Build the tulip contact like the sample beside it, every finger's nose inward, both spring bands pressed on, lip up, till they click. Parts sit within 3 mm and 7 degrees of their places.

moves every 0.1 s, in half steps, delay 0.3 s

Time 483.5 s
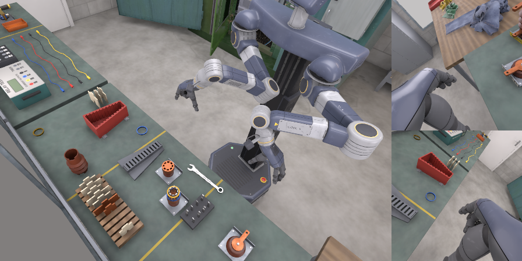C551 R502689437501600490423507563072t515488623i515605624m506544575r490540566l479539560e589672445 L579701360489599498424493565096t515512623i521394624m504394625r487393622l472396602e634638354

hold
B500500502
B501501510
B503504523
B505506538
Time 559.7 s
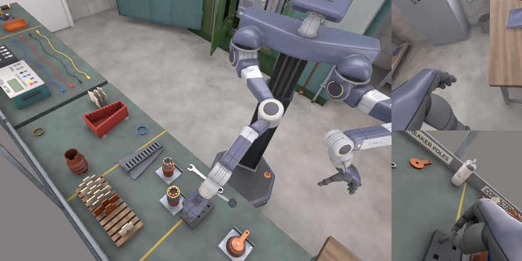C551 R513740328495600496424493435000t515539624i516556625m507544569r490540561l479539555e584659402 L646701344491599493402493519096t515512623i521394624m504394625r487393622l472396602e698641367

R473452567500524500500
R466452582500528500500m500500497l500501498e522468506
R464456588500532500500e520472507
R463462593500534500500m500501498r500501499l500501499e519484507
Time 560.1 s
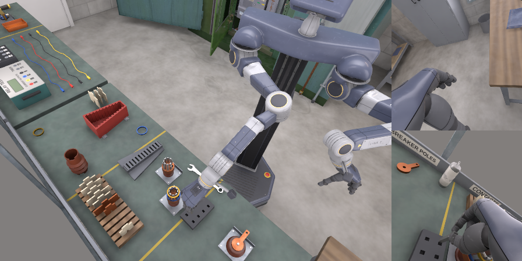C551 R510729335495600496419493442000t515539624i516556625m507544567r490540558l479540553e588653402 L647701344491599493402493519096t515512623i521394624m504394625r487393622l472396602e698641367

R461466595500534500500e514490507
R460474598502536499500e507494502 Le498500499
R458482598502536499500r499502499
R459486596500534500500
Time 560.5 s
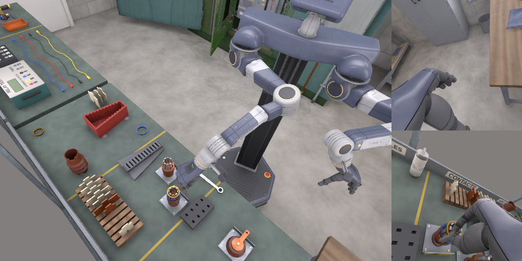C551 R502720353494600497408493462000t515539624i516556625m507544564r490541557l478541551e593646404 L647701344491599493402493519096t515512623i521394624m504394625r487393622l472396602e698641367

R464488588501532502500e493504496 Le496500499
R468494575502528501500
R476502558502522499500
R482514542500514500500
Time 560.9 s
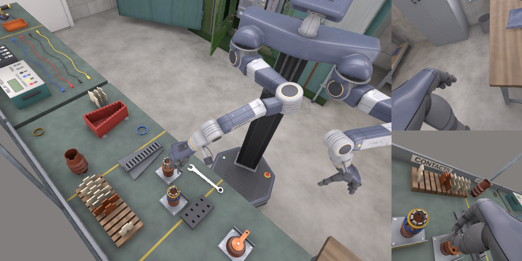C551 R493715376493600499401493491000t515539624i516556625m507545563r490543556l478541551e593645405 L646701344491599493402493519096t515512623i521394624m504394625r487393622l472396602e698641367

R489530528500508500500
R493540519500506500500
R496546509e489528497
R499544504e491526498
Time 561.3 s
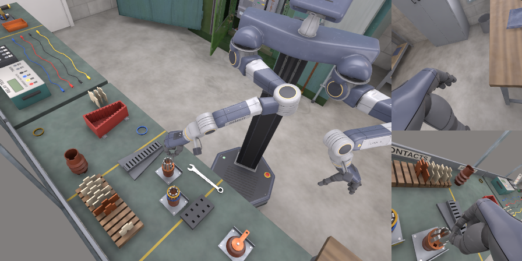C551 R488717387493600500400493505000t515539624i516556625m507545563r490543556l478541551e591648404 L646701344491599493402493519096t515512623i521394624m504394625r487393622l472396602e698641367

R499534502e496520499
R501522502
hold
hold
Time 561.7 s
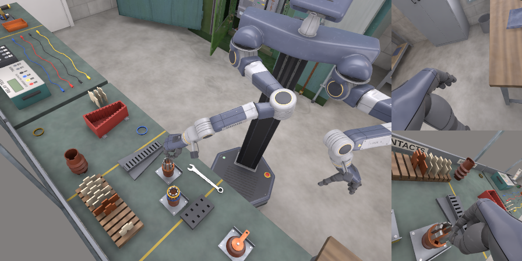C551 R488726388493600501401493507000t515539624i516556625m507545563r490543556l478541551e590653403 L646701344491599493402493519096t515512623i521394624m504394625r487393622l472396602e698641367

hold
hold
hold
R499502502
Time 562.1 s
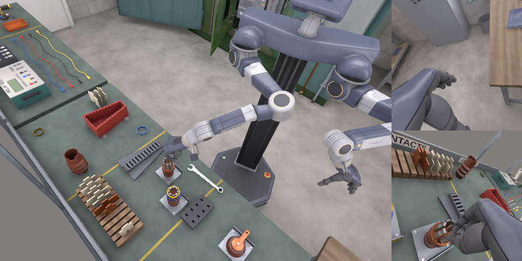C551 R488728388493600501400493507000t515539624i516556625m507545563r490543556l478541551e590654403 L646701344491599493402493519096t515512623i521394624m504394625r487393622l472396602e698641367

R499504502
R499506502
R499506502
R499506504
R499506504
R499508502
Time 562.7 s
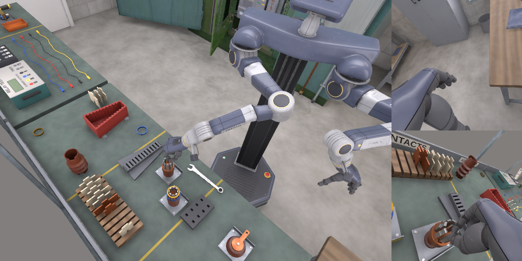C551 R488729388493600501400493507000t515539624i516556625m507545563r490543556l478541551e590654403 L646701344491599493402493519096t515512623i521394624m504394625r487393622l472396602e698641367

R499510502
R499510504
R499510504
R499510502
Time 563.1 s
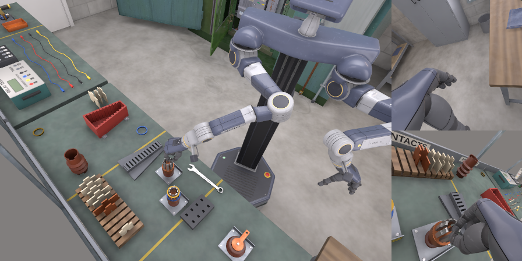C551 R488731388493600501400493507000t515539624i516556625m507545563r490543556l478541551e589656403 L646701344491599493402493519096t515512623i521394624m504394625r487393622l472396602e698641367

R499508502
R499504502
hold
hold
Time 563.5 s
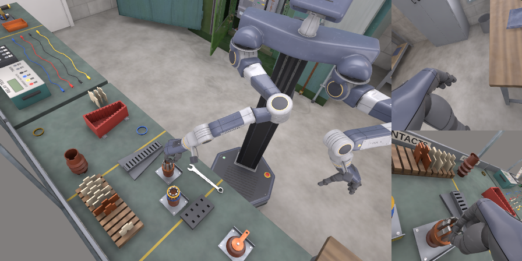C551 R488733388493600501400493507000t515539624i516556625m507545563r490543556l478541551e589657403 L646701344491599493402493519096t515512623i521394624m504394625r487393622l472396602e698641367

Rt501509497i501491497
Rt501503499i501497499
Rt500499500i500501500
Rt500498500i500502500
Rt500497500i499503500
hold
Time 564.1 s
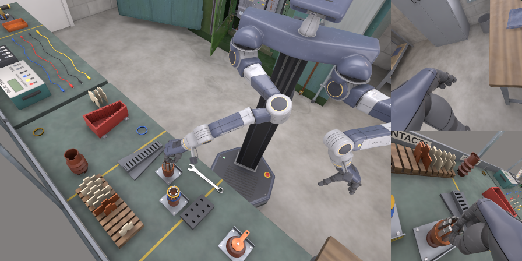C551 R487734388493600501400493507000t515538624i516557625m507545563r490543556l478541551e589658403 L646701344491599493402493519096t515512623i521394624m504394625r487393622l472396602e698641367

Rt500497500m500500501r500499501l500500501
Rt500497500m500499505r500498504l500500503
Rm500499504r500499503l500499503
R499486504i500501500m499499507r500499506l501498505
R499468504l501499503
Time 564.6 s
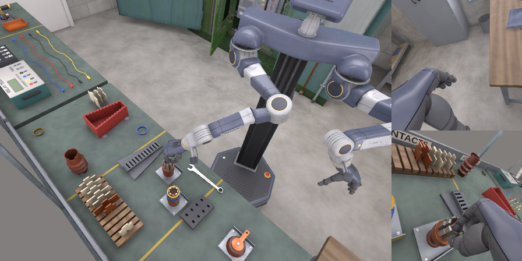C551 R487734388493600501400493507002t515535624i516560625m507545564r490542556l478541551e589658403 L646701344491599493402493519096t515512623i521394624m504394625r487393622l472396602e698641367

R496458509494504502500m500501504r500500504l500500503e501470498
R493460514486508502500m500500502r500500502l500500502e499462496
R488474524476512504500m500500502r500500502e495464495
R484490531467516507500m500500502l501500501e483460492
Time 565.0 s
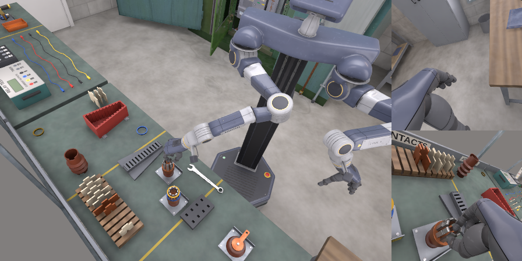C551 R487729388493600500401493507004t515533624i516561625m506543571r490541563l478540556e590654403 L646701344491599493402493519096t515512623i521394624m504394625r487393622l472396602e698641367

R480500534465518507500m500500502r500500501l501500501e470456489
R481506536467518509500r500499501e486500493
R483508538469518508500e514566507
R483508538467518509500l500499501e528608519
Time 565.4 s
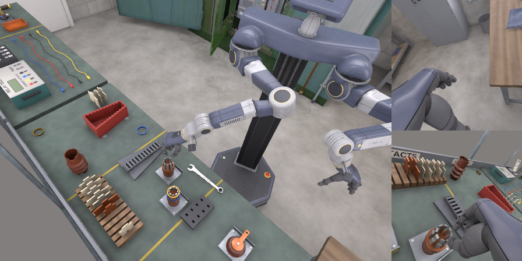C551 R485725392488597481402492519004t515533624i516561625m506543573r490541565l478540558e586644402 L647701344491599493402493519096t515512623i521394624m504394625r487393622l472396602e698641367

R475512546463518510500e521632532
R464518559458516511500e503644543
R451524573458512511500e485654560
R442530584462508512500
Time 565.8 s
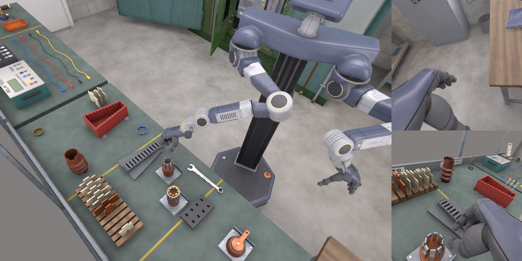C551 R480727399478589461406492534004t515533624i516561625m506543574r490540566l478539559e590665406 L646701344491599493402493519096t515512623i521394624m504394625r487393622l472396602e698641367

R438532591473498509500
R436530592486486504500e421618585
R439524583501476498500e406588575
R446520570514472496500
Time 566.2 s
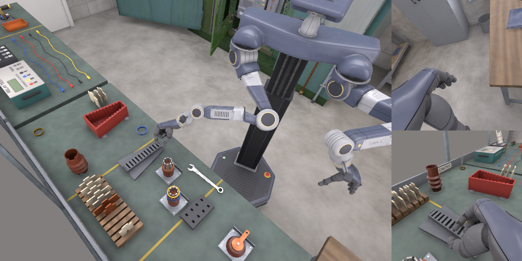C551 R471731412468575442410495543004t515533624i516561625m506543574r490540566l478539560e587690417 L647701344491599493402493519096t515512623i521394624m504394625r487393622l472396602e698641367

R452518561522468496500e413558585
R459518555530464496500e414536567
R465518549535462499500e415510529
R466512542542458503500e419492505
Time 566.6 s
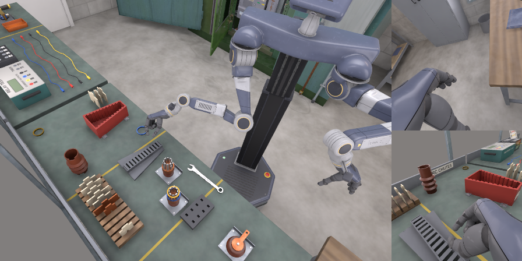C551 R458736429478574437404495528004t515533624i516561625m506543574r490540566l478539560e568711434 L646701344491599492402493519096t515512623i521394624m504394625r487393622l472396602e698641367

R465510540549454505500e423486500
R469508537548454508500e435486503
R472508534544458509500
R479508529539464506500
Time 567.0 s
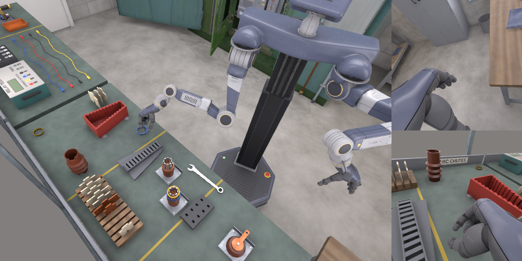C551 R450741441497591459401493492004t515533624i516561625m506543574r490540566l478539560e546714443 L646701345491599492402493519096t515512623i521394624m504394625r487393622l472396602e698641367

R483506523532472504500
R488504516522480504500
R492502510516486504500
R496502507509492502500
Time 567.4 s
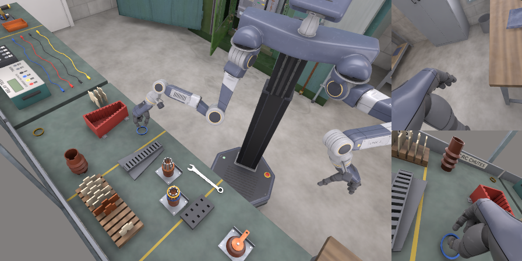C551 R444744449501599489408497461004t515533624i516561625m506543574r490540566l478539560e536712445 L646701345491599493402493519096t515512623i521394624m504394625r487393622l472396602e698641367

hold
hold
hold
hold
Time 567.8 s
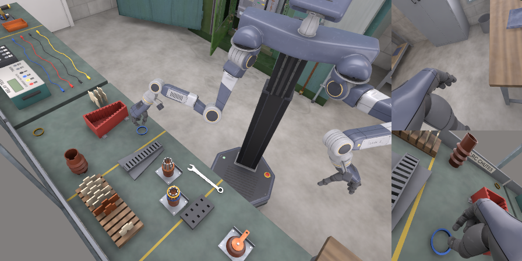C551 R442745451499600500412499452004t515533624i516561625m506543574r490540566l478539560e535712445 L646701345491599493402493519096t515512623i521394624m504394625r487393622l472396602e698641367

R502498501
R504500499
R504500499
hold
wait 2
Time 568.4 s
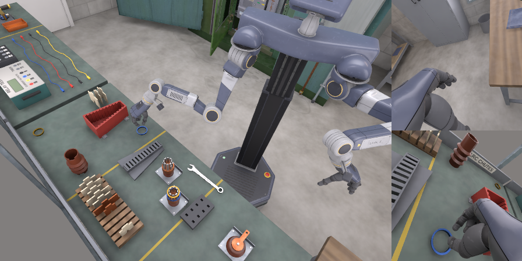C551 R442745451499600499412499453004t515533624i516561625m506543574r490540566l478539560e535712445 L646701345491599492402493519096t515512623i521394624m504394625r487393622l472396602e698641367

Rt500497501i500504501m500500502
Rt500486503i500516503m499499514r500499506l501500502
Rt500470502i500529502m498515536r499505532l502496516
Rt500462499i503534499m497548546r496536553l498515541
Rt500469496i504528496m499560533r498561546l493549544
Rt500482496i505516496m500540513r499558522l492563525
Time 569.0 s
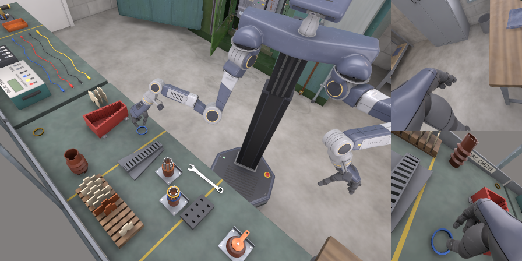C551 R443745451499600499412499453026t515519627i516577628m505544592r490538577l479537565e535712445 L646701345491599492402493519096t515512623i521394624m504394625r487393622l472396602e698641367

Rm500522501r501528503l495549501
Rm500509500r500514498l500520494
Rl500508496
hold
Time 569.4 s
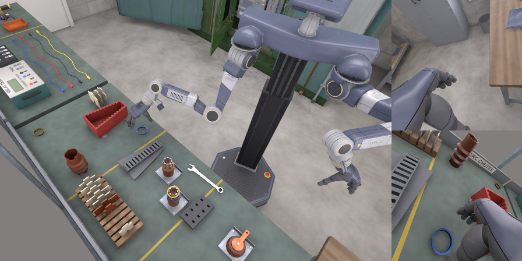C551 R443745451499600499412499453096t515489623i521602625m504600625r488600623l472596606e535712445 L646701345491599492402493519096t515512623i521394624m504394625r487393622l472396602e698641367

hold
hold
hold
hold
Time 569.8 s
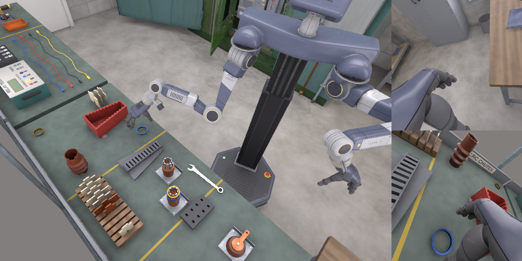C551 R443745451499600499412499453096t515488623i521602626m504606625r487607622l472604602e535712445 L646701345491599492402493519096t515512623i521394624m504394625r487393622l472396602e698641367

hold
R501512504t500508502i500499500m500497500r500496500l500498501
R501526504t500510502i500491500m500488500r500488500l501491504
R502540506r500488500l500492504
R500548506t500505500m500496500r500495500
R499546504t500503500m500496500r500497500l500498501
R501538504t500503500
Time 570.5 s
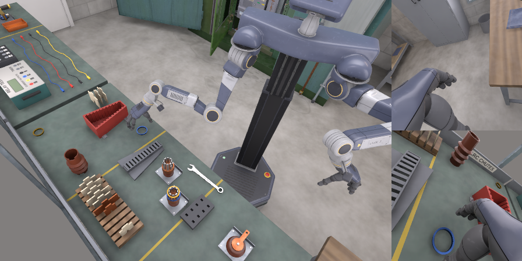C551 R443748451499600499412499453091t515494624i521597627m504602626r487602622l472601604e536713446 L646701345491599493402493519096t515512623i521394624m504394625r487393622l472396602e698641367

R503528503i500499500m500499500
R502520501t500506501i500496500m500499500
R502510499t500499500i501500500
Rt500504500i500499500m500498500
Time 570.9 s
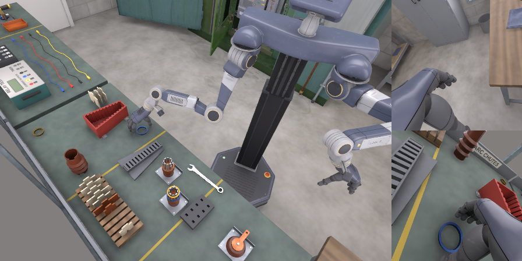C551 R442757452500600499412499453078t515500625i521592626m504594625r487594622l472595607e538714448 L646701345491599492402493519096t515512623i521394624m504394625r487393622l472396602e698641367

Rt501509500i500497500m500497500
R501504502t501511501i500495501m500496500
Rt501513500i500494500m500495500r500492500l500493502
Rt501513500i500495500m500495500l500492502
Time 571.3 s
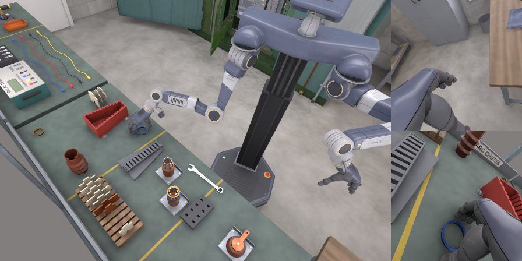C551 R442760452499600499412499453076t515501625i521591626m504593625r487594622l472595607e538714448 L646701345491599492402493519096t515512623i521394624m504394625r487393622l472396602e698641367

R500502500t500512500i500496500r500493500
R500490500t500513499i500494500m500495500r500494500l500494501
R499474498t501512498i500494499m500494499r500494500l500495500
R504456493501496502500t501509499i500491499m500493500r500493500l500494500
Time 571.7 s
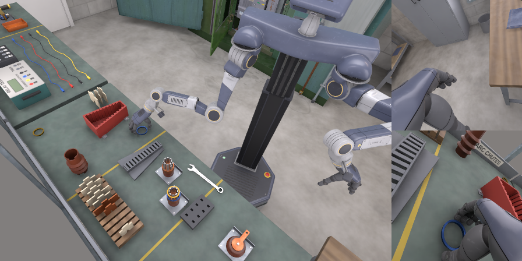C551 R443759452500600500412500453062t515509625i521584626m504587625r487587622l472588609e538714448 L647701345491599492402493519096t515512623i521394624m504394625r487393622l472396602e698641367

R514446484501494502500t501511499i499489499m500493500r500494500l500494500e502494485
R523452469498492501500t500512499r500495500
R531460454498490501500t500514498i499490499m500494499l500497500
R541466437500486500500r500498500
